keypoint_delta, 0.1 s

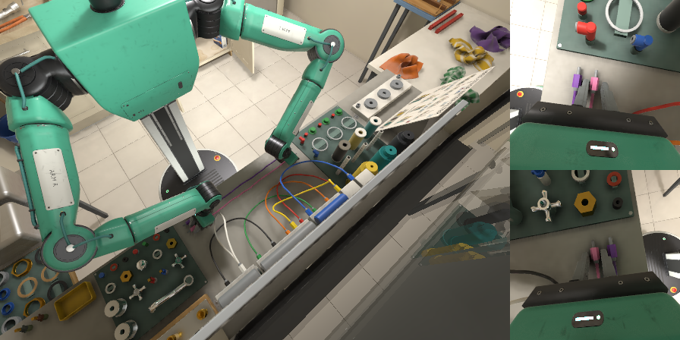R -240 907 211, -39 87 -31, -62 0 79, 23. L 162 908 527, 40 86 31, 62 0 -78, 24. Base. Camera 923, 0 89 45, 100 0 0

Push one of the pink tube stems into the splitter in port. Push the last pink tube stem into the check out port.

R500500500486500518514500481 L500500501485500517515500479 B500500500
